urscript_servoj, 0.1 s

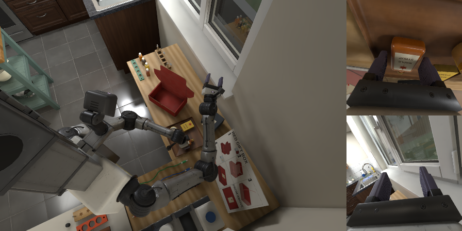R joints 55 28 -37 89 6 -21 -124, 739 -179 450, 91 34 25, 40 -89 -23, 60. L joints 52 -7 -82 75 39 -79 44, 461 -184 33, 23 -17 -96, 58 81 0, 66. Torso joints 416. Base. Camera 114 -374 1333, 33 26 -91, 57 -82 -3
servoj([0.9656, 0.4891, -0.6408, 1.5599, 0.1074, -0.3709, -2.1695]) # right
rq_move(92) # right
servoj([0.9093, -0.1189, -1.4256, 1.3125, 0.6824, -1.3847, 0.7645]) # left
rq_move(75) # left
set_torso([0.416])
set_base([0.000, 0.000, 0.0000])

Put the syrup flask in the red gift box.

servoj([0.9660, 0.4890, -0.6410, 1.5589, 0.1073, -0.3698, -2.1697]) # right
servoj([0.9017, -0.1180, -1.4293, 1.3047, 0.6749, -1.3717, 0.7618]) # left
rq_move(83) # left
set_base([0.000, 0.000, -0.0004])
